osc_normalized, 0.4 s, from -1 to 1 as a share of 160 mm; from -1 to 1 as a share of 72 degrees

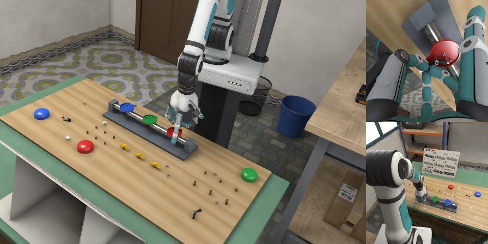R 444 5 84, 0 0 -100, -21 -98 0, 4, tips 0 -9 133, 97 -31 142, 7 9 133, -7 8 133, -97 -31 142. Base. Camera 1396 268 812, -78 -21 -58, -34 93 12

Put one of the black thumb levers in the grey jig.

[-0.008, -0.002, -0.007, 0.000, 0.000, 0.000, 1.00, 0.000, 0.000, 0.000, 0.000, 0.000, 0.000, 0.000, 0.000, 0.000, 0.000, 0.000, 0.000, 0.000, 0.000, 0.000, 0.000, 0.000, 0.000]
